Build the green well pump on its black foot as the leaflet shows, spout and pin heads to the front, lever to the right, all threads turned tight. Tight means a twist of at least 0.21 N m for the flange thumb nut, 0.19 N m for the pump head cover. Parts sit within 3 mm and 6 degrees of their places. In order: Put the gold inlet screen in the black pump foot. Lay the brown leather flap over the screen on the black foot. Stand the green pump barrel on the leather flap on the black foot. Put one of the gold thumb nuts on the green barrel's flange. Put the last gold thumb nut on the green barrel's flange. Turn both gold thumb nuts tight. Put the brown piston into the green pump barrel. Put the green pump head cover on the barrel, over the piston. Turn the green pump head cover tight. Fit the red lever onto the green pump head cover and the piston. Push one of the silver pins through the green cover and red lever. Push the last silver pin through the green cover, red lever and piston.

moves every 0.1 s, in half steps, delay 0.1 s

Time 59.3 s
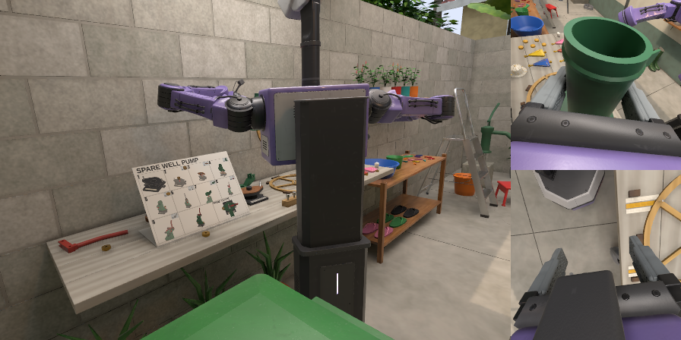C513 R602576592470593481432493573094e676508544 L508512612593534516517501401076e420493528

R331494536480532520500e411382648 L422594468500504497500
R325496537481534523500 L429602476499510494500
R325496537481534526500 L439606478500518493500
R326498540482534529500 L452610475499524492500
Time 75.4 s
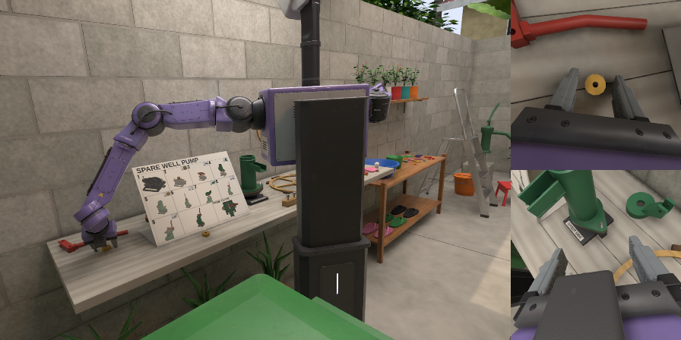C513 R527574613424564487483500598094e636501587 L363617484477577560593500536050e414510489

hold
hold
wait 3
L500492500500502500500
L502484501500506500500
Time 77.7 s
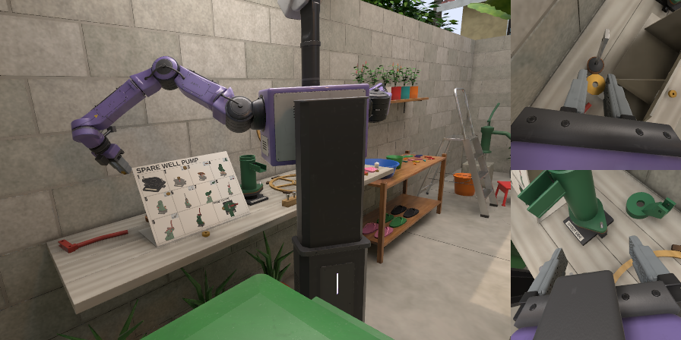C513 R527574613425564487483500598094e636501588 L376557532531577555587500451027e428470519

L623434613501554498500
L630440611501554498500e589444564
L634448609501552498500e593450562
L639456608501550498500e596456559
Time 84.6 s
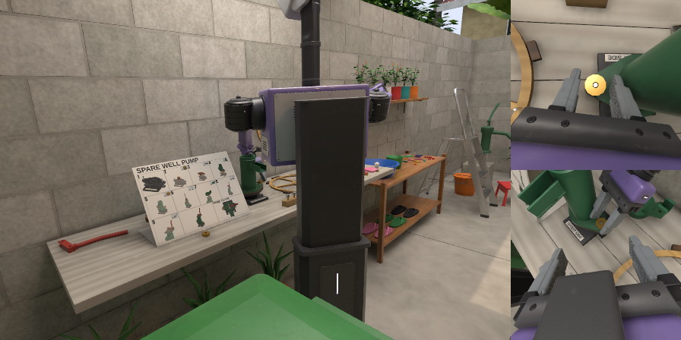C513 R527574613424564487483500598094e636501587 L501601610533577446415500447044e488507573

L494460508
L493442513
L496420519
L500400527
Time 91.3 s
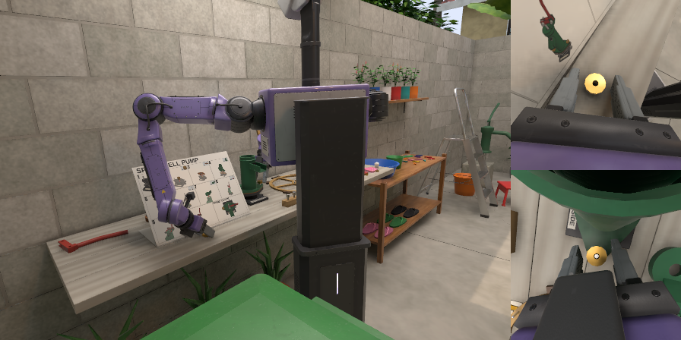C513 R500601609481590461410500544029e574521585 L449617502535567565588500453029e413503495

hold
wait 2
L500494500
L500484500500502500500
L499466502
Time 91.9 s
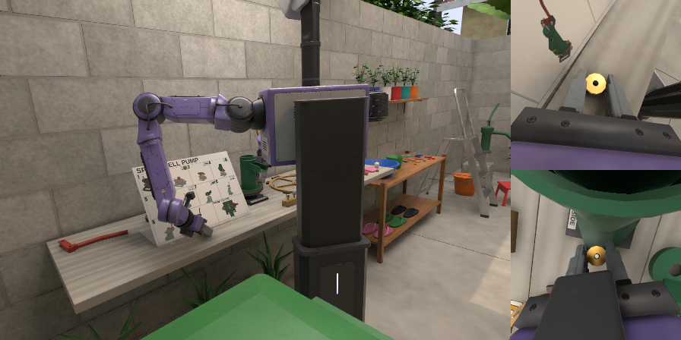C513 R500601609481590461410500544029e574521585 L449616502535567565588500452029e413502495

L498448503500504500500
L492420511500504500500
L486396519500506500500
L476372530500508500500
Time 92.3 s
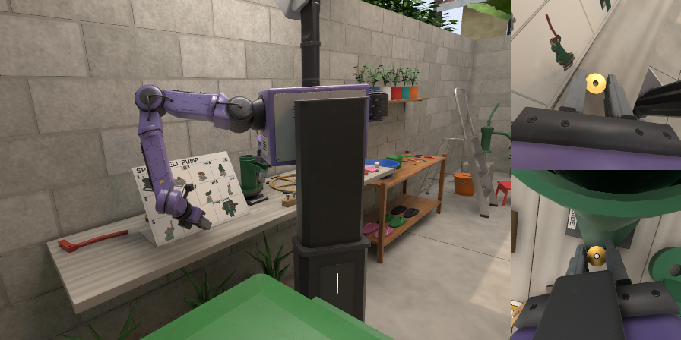C513 R500601609481590461410500544029e574521585 L448605503537567564587500450029e415492502

L468356538501510498500
L460346548501514498500
L454340553501516498500
L450342560501518498500
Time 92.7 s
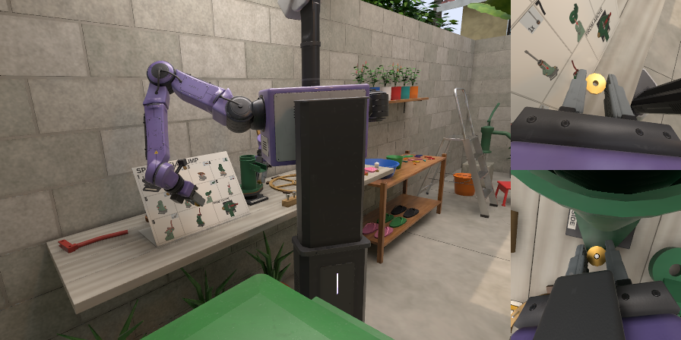C513 R500601609481590461410500544029e574521585 L443585508540568562584500446029e422477512

L444344563501520498500e616390554
L440352570502524497500e612408539
L434360578501526498500e601430528
L428374589501530498500e581456531
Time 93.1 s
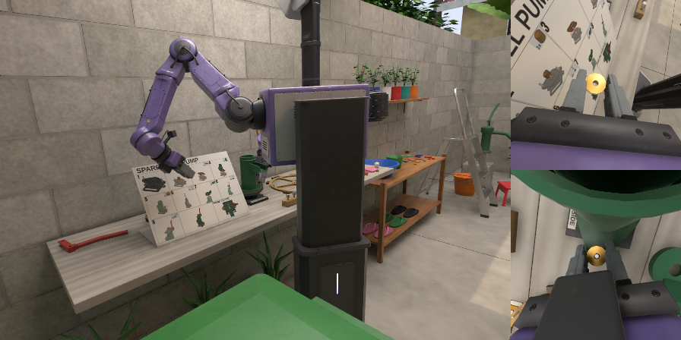C513 R500601609481590461410500544029e574521585 L433559520548568556576499435029e444455523

L425392601501532498500e556474525
L427420615501538498500e523494519
L430452627501542498500e494510515
L446492633503544500500e472530525
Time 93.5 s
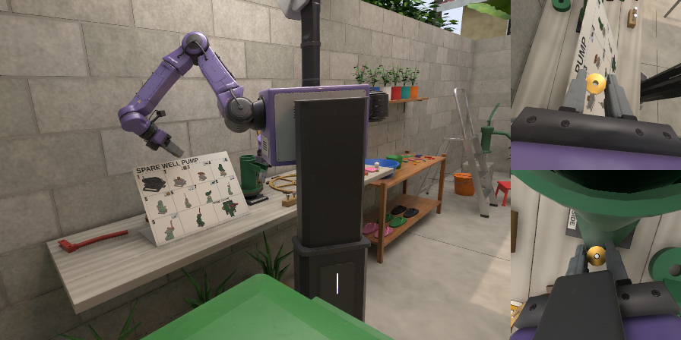C513 R500601609481590461410500544029e574521585 L421545536559567545562498422029e450453527

L463528636503546500500e459548540
L493564633503544500500e458558548
L519588627502544501500e465566559
L549604614502540501500e481566568
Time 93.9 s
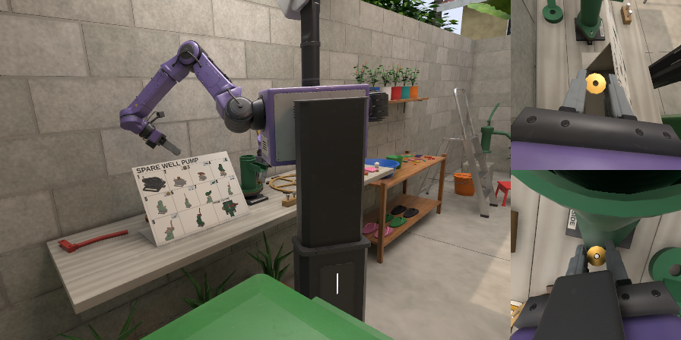C513 R500601609481590461410500544029e574521585 L418552557568567530541498409029e444461534

L571612603502538501500e499566576
L593612589502534501500e516560581
L610608580502530501500e532554579
L627600570502528501500e547546576
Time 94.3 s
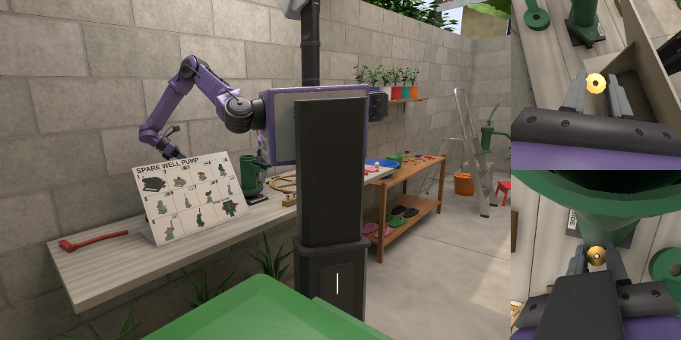C513 R500601609481590461410500544029e574521585 L430569572573567516522499402029e445470546

L639592561502526501500e556540570
L649582553502524501500e563532563
L652572546500520500500e568526556
L647566539501516498500e565526550
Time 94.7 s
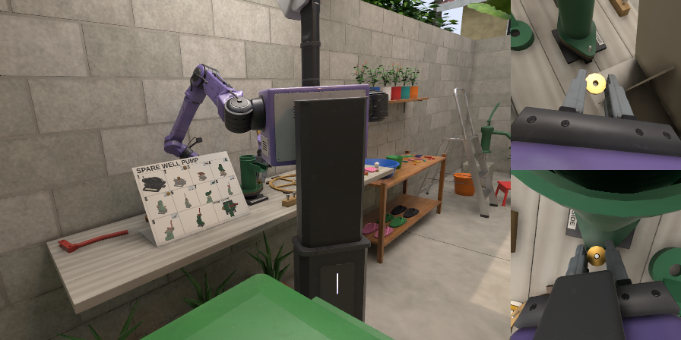C513 R500601609481590461410500544029e574521585 L453582581574567506508500400029e455476557

L633560532501512498500
L606554524
L579546517
L546536511
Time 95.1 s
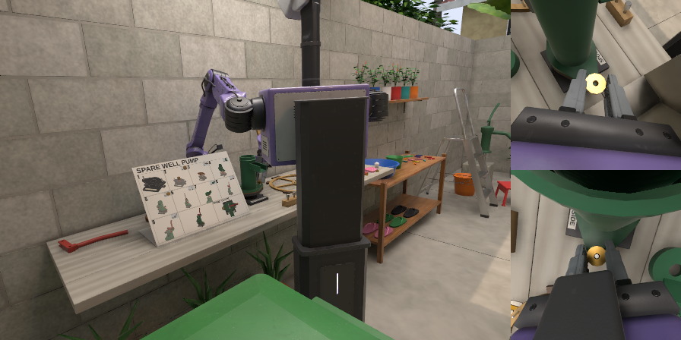C513 R500601609481590461410500544029e574521585 L471591586574567502503500400029e462480563

L524526505
L508516503
hold
hold
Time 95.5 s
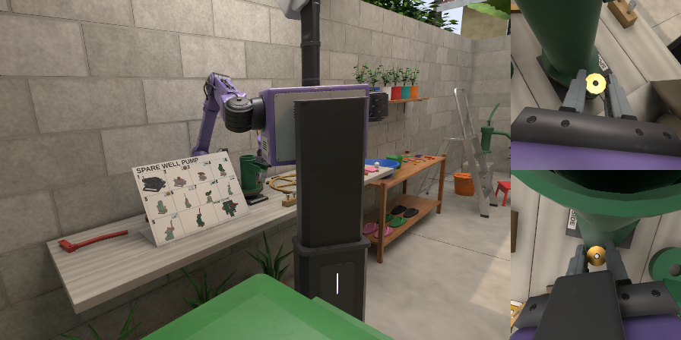C513 R500601609481590461410500544029e574521585 L474595586574567502503500400029e463482564

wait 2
L500502500500502503500
L500504500
L500508500499500504500
L498510499
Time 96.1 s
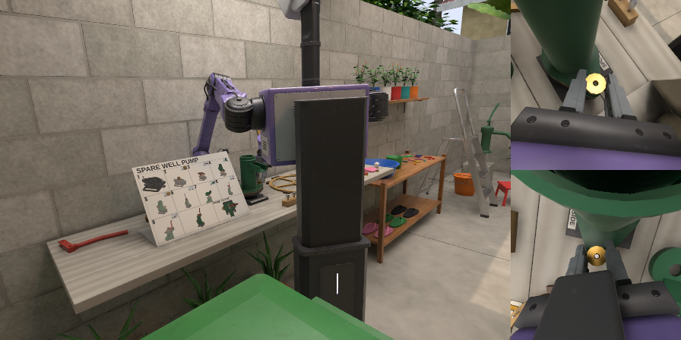C513 R500601609481590461410500544029e574521585 L474595586574568502503500400029e463483564

L498512499
L500512500
L500514500
L500514500e505512506
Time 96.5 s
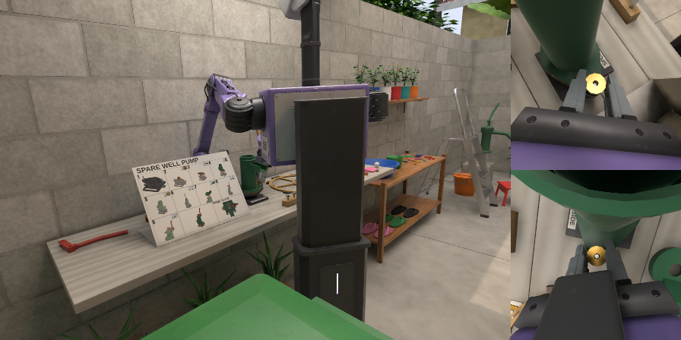C513 R500601609481590461410500544029e574521585 L474597586573568502503500400029e463484565

L500514500
L500512500
L500510500
L500508500
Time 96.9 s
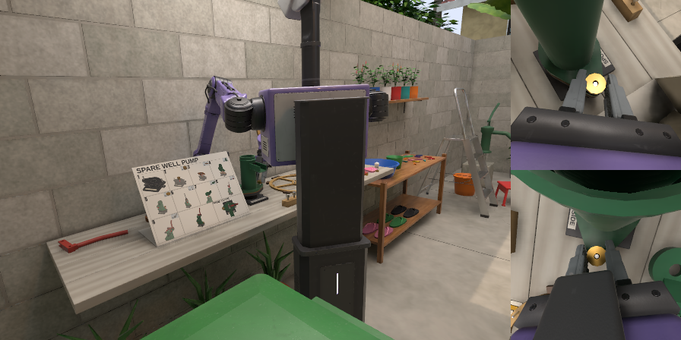C513 R500601609481590461410500544029e574521585 L474599586573568502503500400029e464486565

L500506500
hold
hold
R497500500500526500500 L500500500500526500500
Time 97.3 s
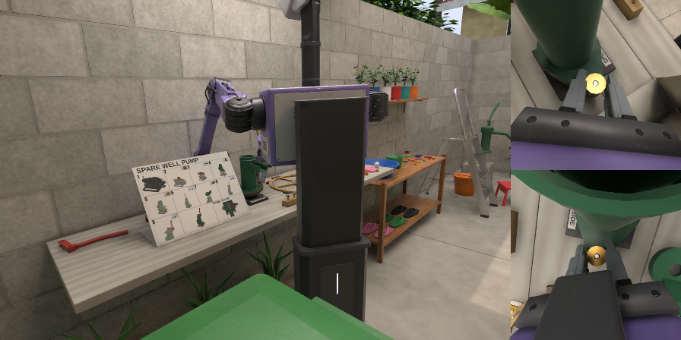C513 R500601609481590461410500544029e574521585 L474600586573568502503500400029e464487566

R496500502500554500500 L500500497500554500500
R494500505500594500500 L501500496500594500500e547542527
R493500507499618502500 L499500494500618500500
R494498508499620502500 L498500496500620500500
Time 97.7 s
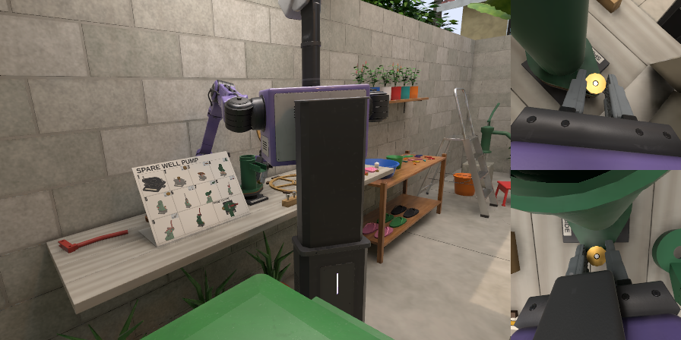C513 R499601610467590472434500575029e582513590 L474600586568569474464499407029e469492569

R497498508499600502500 L498500496500600500500
R501498506499544502500 L498500499501544498500e530520509
R503498500500484500511 L502500501501484498510
R504498495500424500500 L503500502501422498500
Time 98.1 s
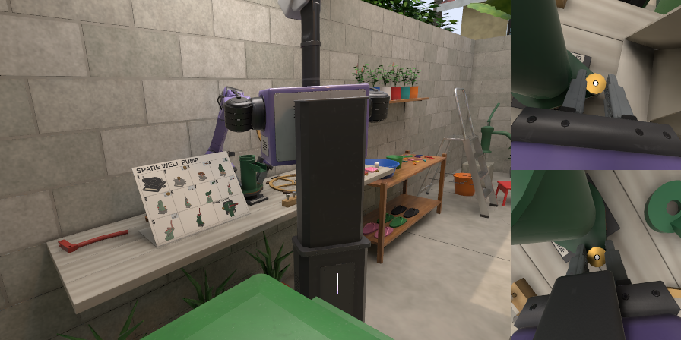C513 R498601610458590485465500594039e585505591 L474600585554569452434500425039e475496571

R505500494501386498500 L502500504500386500500e437450474
R506502492500380500500 L499500504500380500500
R506500492500400500478 L496500505500400500478
R505500496500456500500 L497500500500456500500
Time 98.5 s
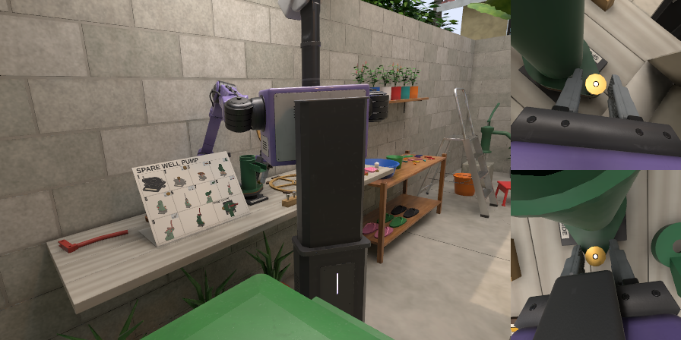C513 R499601609475590464418500558028e578518588 L474600586572568490487500401028e465489567

R500498503500518500500 L500500500500518500500e509508504
R495500506500578500500 L500500497500578500500
R496500509500614500500 L499500494500616500500e564554531
R497500510499620502500e552418520 L499500494500620500500
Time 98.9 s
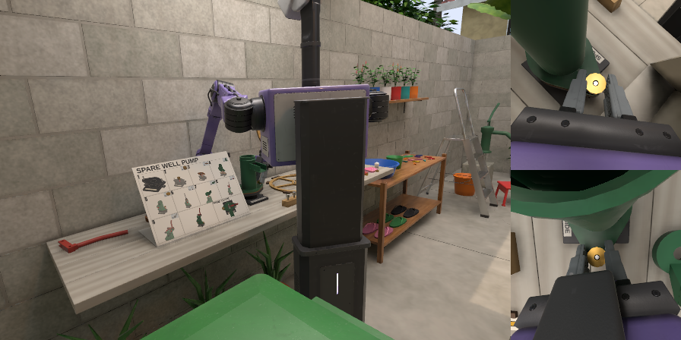C513 R499601610467590471434500575027e582513590 L474600586568569474464500407028e468492569

R499500509499600502500 L498500496500600500500
R501500506500546500500 L498500499500544500500
R502500501500486500512 L499500502500484500512
R505500496500426500500 L502500504500424500500e455468484
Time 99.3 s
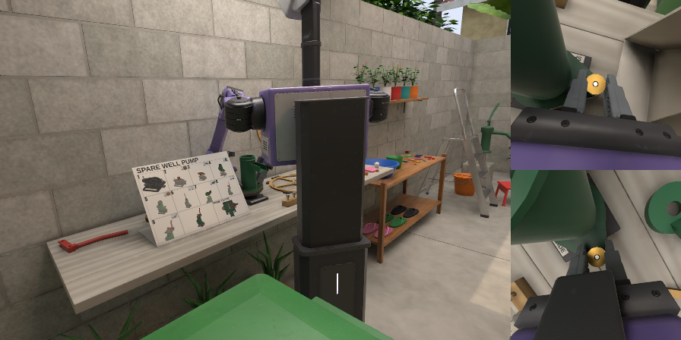C513 R498601610459590484464500593032e585506591 L474600585554569452434500425039e475496571

R506500495500388500500 L501500506501386498500
R507500493500382500500 L501500506501382498500e438448470
R507500493500402500478 L498500503500400500478
R505500494500456500500 L497498500500458500500
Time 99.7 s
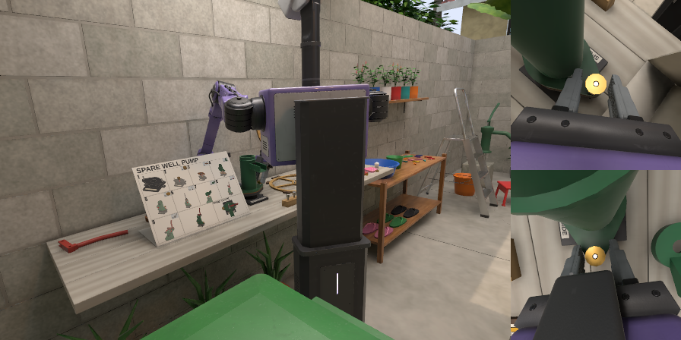C513 R499601610474590465419500558037e578518588 L474601586572568490487500401034e465489567

R503500500500516500500 L498498499500516500500
R495500506500576500500 L501498496500578500500e542536523
R496500509500614500500 L501498496500616500500
R497500510500620500500 L499498494500620500500
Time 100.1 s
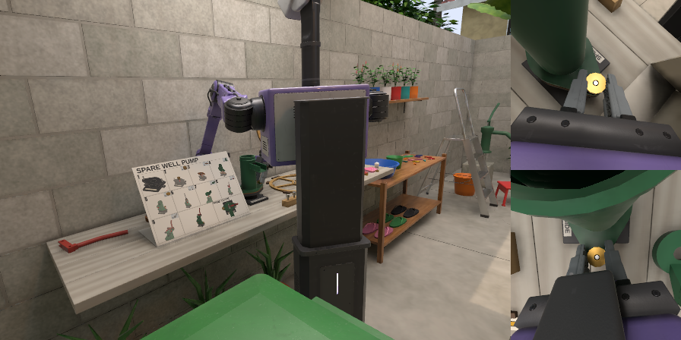C513 R499601610467590471434500575027e583514590 L474601586568569475465500406027e469492569

R499500509499602502500 L500498497498602499500
R501500506500546500500 L501498498498544499500
R502500501500486500512 L502498501500486500512e494494498
R505500496500424500500 L503498502500424500500
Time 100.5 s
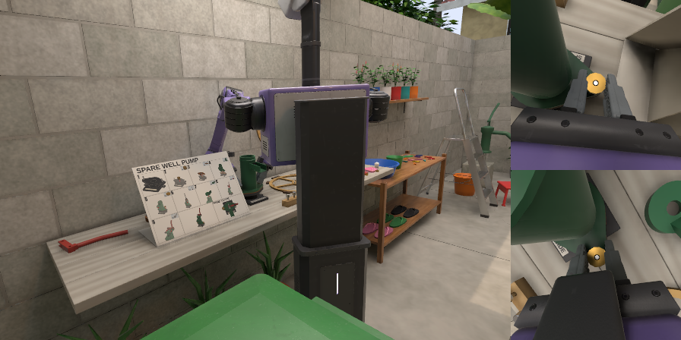C513 R498601610459590484464500593029e585506591 L474601585555569452434500425038e474496571

R506500495500388500500 L502498504500388500500e440450474
R507500493500382500500 L499500504500382500500
R506500492500402500478 L498500503501400498478
R504500495500456500500 L497500500500456500500e477482488
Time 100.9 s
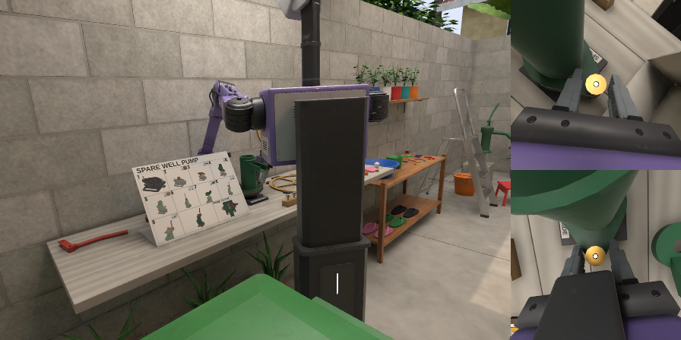C513 R499601610475590464419500558031e578518588 L474601586572569490486500401030e465488567

R500500500500516500500 L500498500500516500500
R495500506500576500500 L501498496500578500500e544538524
R496500509500614500500 L501500496500616500500
R497500510499622502500 L499500494498622499500
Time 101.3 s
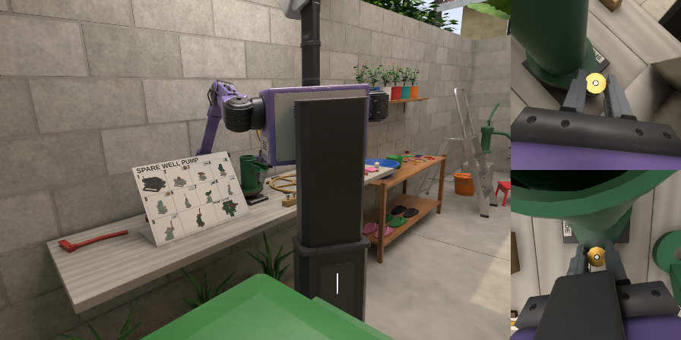C513 R499601610468590471433500575027e582514590 L474600586568569475465500406027e469492569

R499500509499602502500e530426509 L497500498498602499500
R501498506499546502500 L498500499498544499500
R502498501500486500512 L499500502500484500512
R504500495500426500500 L502500504500424500500e457468484
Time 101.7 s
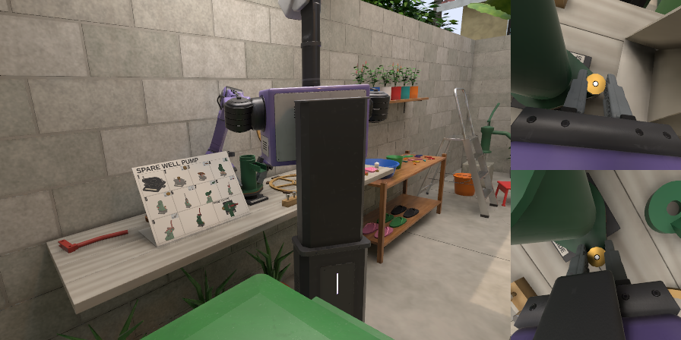C513 R498601610459590484464500593027e586507591 L474600585554569452434500425027e474496571

R506500495500388500500 L501500506500388500500
R507500490500382500500 L501498506501382498500e439450471
R507500493499400502478 L498498503501400498478
R504500495500456500500 L497498500500456500500
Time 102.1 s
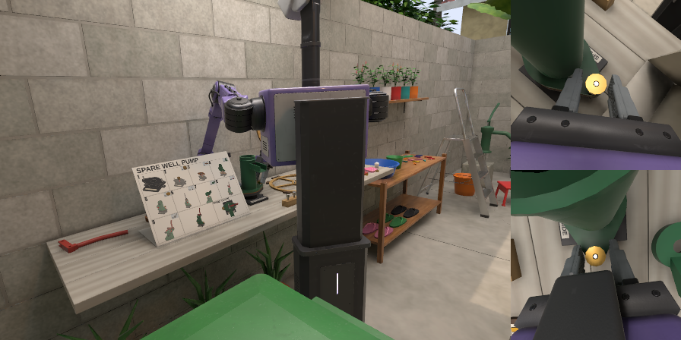C513 R499601610474590465419500558039e579519588 L474600586572568490486500401029e465489567

R502500501500516500500 L498500499500516500500
R497500508500578500500 L500500497499578502500e542536523
R496500509500614500500 L499500494499616502500
R497500510500620500500 L498500496499620502500
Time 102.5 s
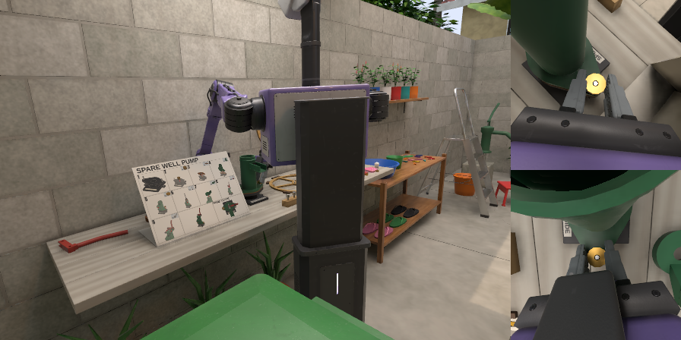C513 R499601610467590471434500575027e583515590 L474600586568569474464500407028e468492569

R500500510500602500500 L498500496498600499500
R501500506500546500500 L498500499500544497500
R504500501500486500512 L500500500501484498510e491496499
R505500496500424500500 L502500504501424498500
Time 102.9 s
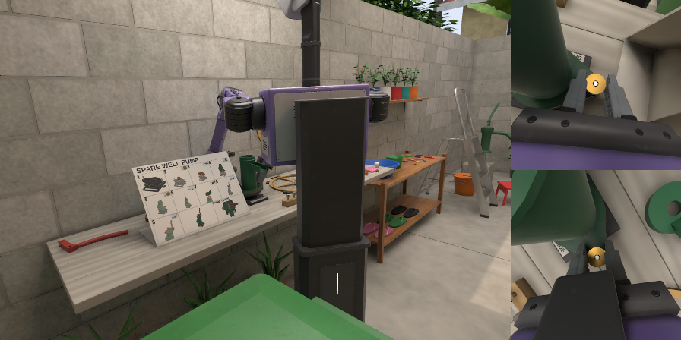C513 R498601610459590484464500593039e586506591 L474601585555569452434500425038e474496571

R506500495500388500500 L501500506500388500500e440452474
R506500492500382500500 L501498506500382500500
R506500492500402500478 L498498503500402500478
R505500494500456500500 L497498500500456500500e479480488
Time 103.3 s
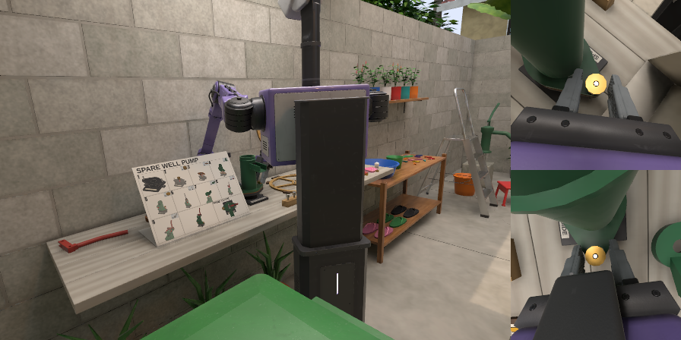C513 R499601609475590464418500558028e579519588 L474601586572569490486500401029e465488567

R500500503502518501500 L500500500500516500500
R495500506500576500500e557456527 L500500497500578500500
R496500509500614500500 L499500494500616500500
R496500509499620502500 L499500494500622500500e569554530
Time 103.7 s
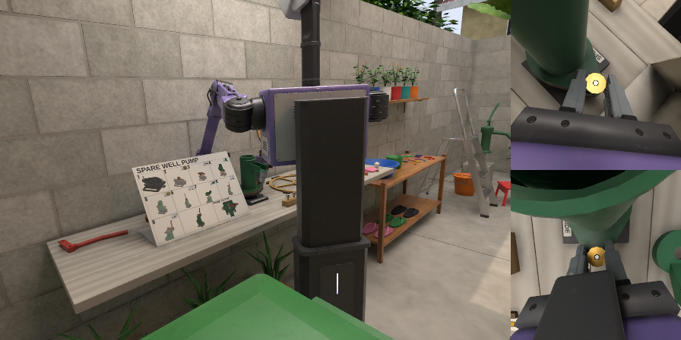C513 R499601610467590471434500575027e583515590 L474601586568569474465500406029e468492569

R499500509499604502500 L498500496498606499500
R500500507499570502500 L500500497500570497500
hold
hold
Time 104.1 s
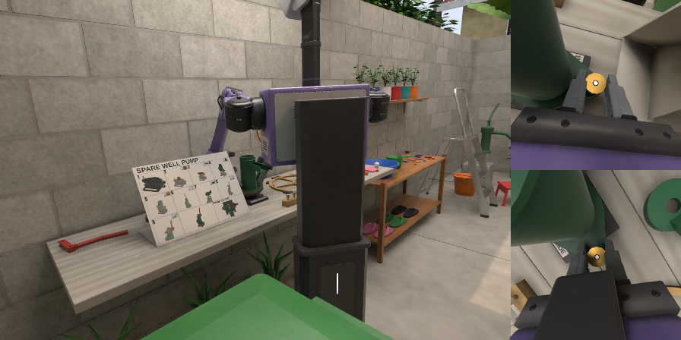C513 R498601611457590489474500597027e586504591 L474601585549569447427500432029e476497571

L500500500500506500500
R502500501500502500500
hold
hold
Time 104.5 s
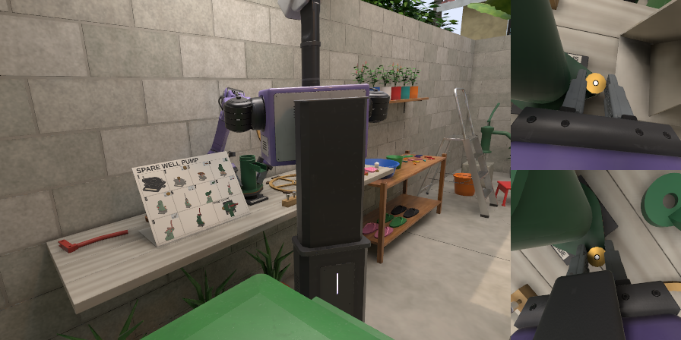C513 R498601611457590489476500597027e586504591 L473601585548569446425500434029e476497571

hold
R503500500500476500512 L502500501500474500510
R502500497500446500500 L502500501500446500500
R504500495500408500500 L503500502500406500500e445460480
R503500492500382500500 L504500505501382498500
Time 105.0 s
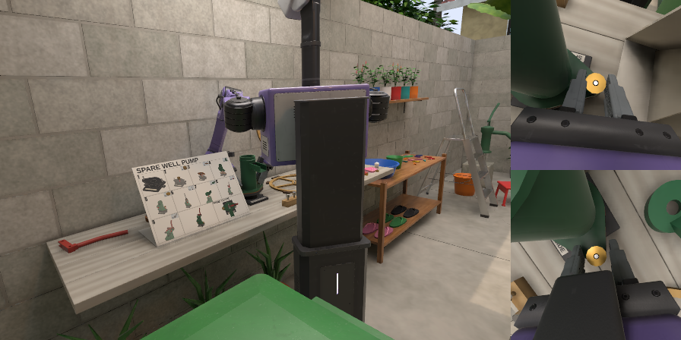C513 R499601610461590480455500589039e586509591 L474601586559569458442500418029e472495570

R506500492500380500500 L501500506500380500500e441446469
R507500493500400500478 L499500504500402500490
R506500495500456500500 L499498502500458500478
R503500500500516500500 L500498500500518500500
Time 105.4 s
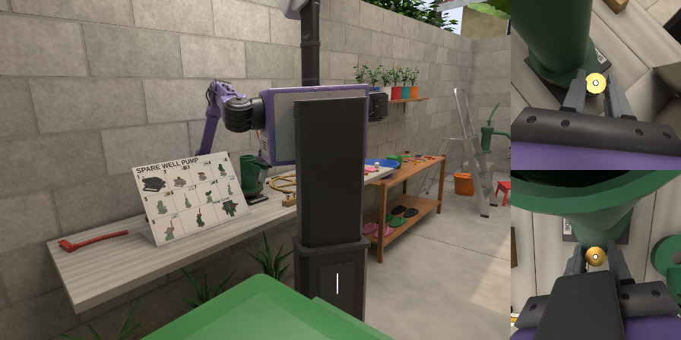C513 R499601609477590463415500552027e577520587 L474601586573568496494500400027e463488566

R495500506500578500500 L501498496500578500500e542536523
R496500509500614500500 L501498496500614500500
R497500510500620500500 L499498494500620500500
R499500509499600502500e531422508 L500498497500602500500
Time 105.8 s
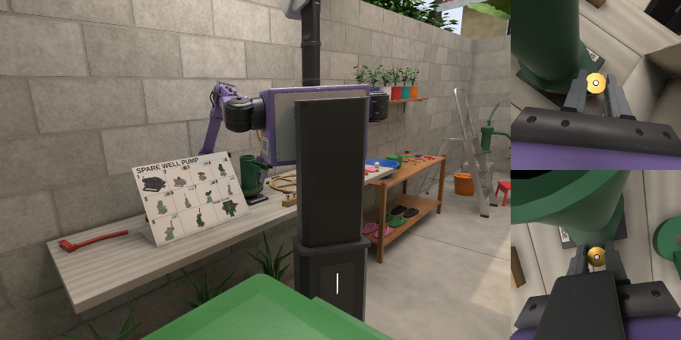C513 R499601610465590474441500581027e583515590 L474601586565569468456500410027e468492569

R501500506499546502500e515466503 L501498498500544500500
R502500501500486500512 L502498501500484500512
R504500495500424500500 L503498502501424498500e457468484
R506500492500388500500 L502498504501388498500
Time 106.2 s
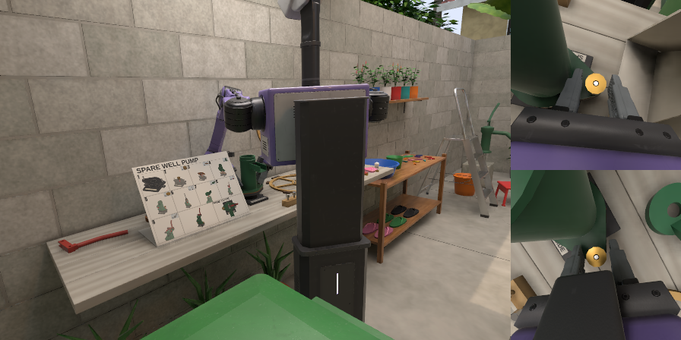C513 R499601610461590480455500589039e586510591 L474601586559569459443500418039e472494570

R506500492500382500500 L499500504500382500500
R507498493500402500478 L496500505498402499478e451456472
R504500495500456500500 L497500500498458499500
R503500500500516500500 L498500499500516500500
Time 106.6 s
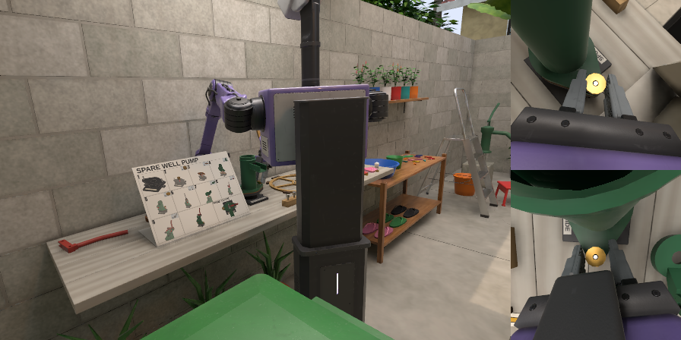C513 R499601609477590463415500552027e577520587 L474601586573568496494500400028e463488566

R497500508500576500500e559458528 L500500497500578500500
R496500509500614500500 L499500494500614500500
R497500510499620502500 L498500496500620500500e569554530
R500500510499602502500 L498500496500600500500
